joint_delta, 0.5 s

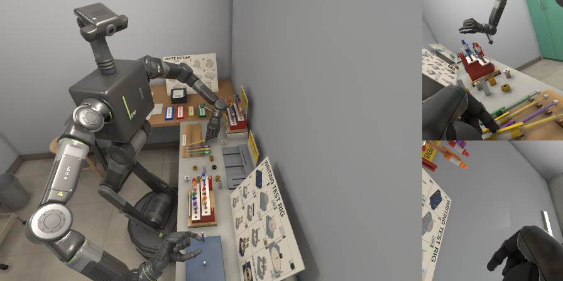R joints 39 72 -84 68 -136 -84 139, 458 -430 235, 97 21 16, -26 87 42, 9, tips 15 30 124, 16 64 125, 6 44 74, -10 41 66, -21 39 60. L joints 22 62 -57 86 135 -62 -92, 290 246 49, -23 -43 -87, -20 90 -39, 3, tips 15 -33 124, 16 -59 126, 6 -44 73, -10 -40 64, -22 -39 58. Torso joints 384. Base. Camera 599 -689 928, -21 71 -67, 97 25 -4

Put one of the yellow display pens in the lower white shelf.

R500500500500500500500501t500500500i499500500m500500500r500500500l500500500 L520518488543461512552497t500497500i500502500m500500500r500500500l500500500 B500500500
